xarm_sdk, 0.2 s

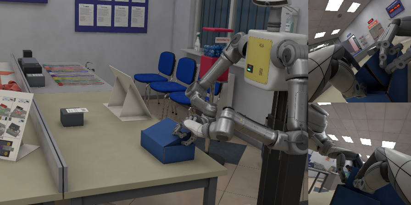R 517 154 107, 58 68 -45, 47 17 87, 0, tips 17 41 134, 18 55 134, 7 47 80, -10 44 71. L 580 190 102, 35 -52 -78, -58 54 -61, 22, tips 15 -26 130, 16 -81 135, 7 -47 80, -11 -43 71. Base. Camera 1155 1679 667, -28 -93 -25, -96 28 5
right.set_servo_cartesian([516.8, 154.1, 107.5, 117.3, -12.6, 132.9])
right.set_gripper_position(0)
right.move_thumb(16.9, 40.7, 134.4)
right.move_index(18.2, 54.9, 133.9)
right.move_middle(7.1, 47.2, 80.2)
right.move_ring(-10.4, 43.5, 71.2)
left.set_servo_cartesian([580.3, 189.5, 101.7, -141.9, -6.4, -138.1])
left.set_gripper_position(177)
left.move_thumb(14.9, -26.2, 130.1)
left.move_index(16.5, -81.2, 135.2)
left.move_middle(7.0, -46.9, 80.1)
left.move_ring(-10.7, -43.0, 71.1)
base.move(0.0, 0.0, 0.0)

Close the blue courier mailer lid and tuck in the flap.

right.set_servo_cartesian([519.2, 154.7, 105.3, 117.9, -13.0, 133.3])
right.set_gripper_position(2)
right.move_thumb(16.6, 41.4, 134.2)
right.move_index(15.2, 66.1, 137.3)
right.move_ring(-10.6, 43.5, 71.5)
left.set_servo_cartesian([580.5, 185.4, 91.2, -149.4, -1.6, -136.5])
left.set_gripper_position(310)
left.move_thumb(11.3, -6.8, 131.8)
left.move_index(17.9, -76.0, 135.2)
left.move_middle(6.9, -47.0, 80.7)
left.move_ring(-10.7, -43.0, 71.2)
